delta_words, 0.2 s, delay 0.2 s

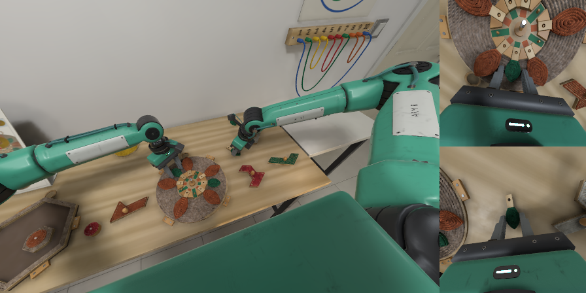R 77 527 435, -20 97 14, 60 1 80, 30. L -180 515 320, 20 97 -14, -57 0 -83, 40. Base. Camera 1343, 0 75 66, 100 0 0

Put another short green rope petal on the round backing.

R left 7 up 38 near 6 cw 2 close 3 L left 9 up 29 near 3 tipaway 0 B500500500
